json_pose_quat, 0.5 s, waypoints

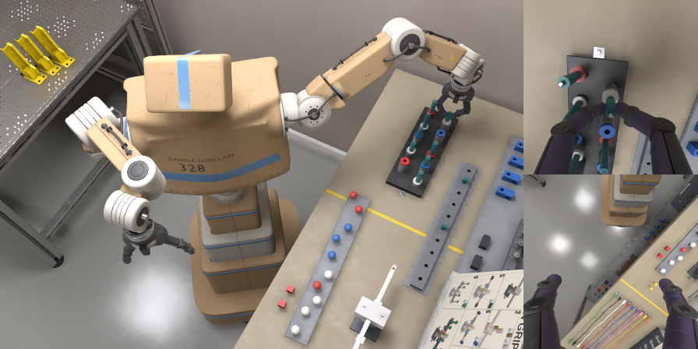R 387 -131 1257, 0 0 -100, 0 100 0, 126, tips 0 -74 146, 0 74 147. L -74 750 955, 0 0 -100, 49 87 1, 8, tips 0 13 145, 0 -12 146. Base. Camera 851 146 2365, -50 -1 -87, 12 99 -8
{"right": {"position": [0.387, -0.131, 1.257], "rotation": [0.001, 0.000, -1.000, 0.001], "gripper": 0.126, "thumb": [0.000, -0.074, 0.146], "index": [0.000, 0.074, 0.147]}, "left": {"position": [-0.074, 0.750, 0.955], "rotation": [0.001, 0.253, 0.967, 0.003], "gripper": 0.008, "thumb": [0.000, 0.013, 0.145], "index": [0.000, -0.012, 0.146]}, "base": [0.000, 0.000, 0.000]}

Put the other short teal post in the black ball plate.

{"right": {"position": [0.388, -0.131, 1.257]}, "left": {"position": [-0.075, 0.750, 0.946], "rotation": [0.000, 0.253, 0.967, 0.003], "gripper": 0.000, "thumb": [0.000, -0.007, 0.135], "index": [0.000, 0.017, 0.130]}}
